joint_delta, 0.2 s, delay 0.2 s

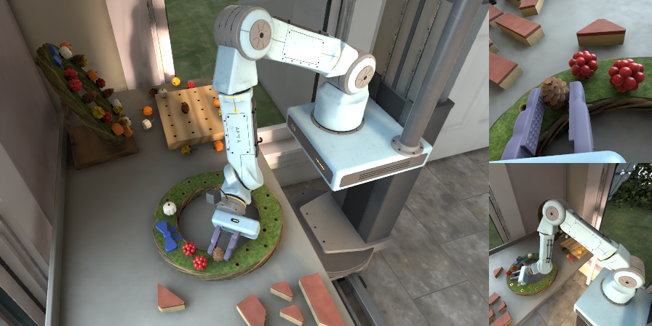R joints -14 57 16 120 135 74 -31, 557 329 45, 61 73 -29, 77 -64 0, 26. Torso joints 508. Base. Camera 644 758 724, -25 -68 -69, -94 34 0

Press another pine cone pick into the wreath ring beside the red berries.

R500498499501503495501515 B500500500
